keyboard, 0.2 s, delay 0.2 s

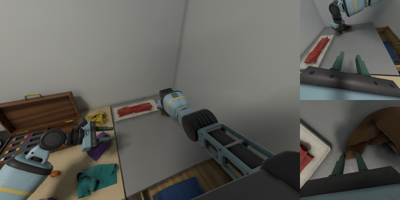R 113 584 602, 7 98 21, 96 0 -29, 33. L -180 442 324, 78 45 44, 32 32 -89, 36. Base. Head -17 37. Camera 1420, 0 60 80, 100 0 0

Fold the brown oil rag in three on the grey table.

R> d1 x6
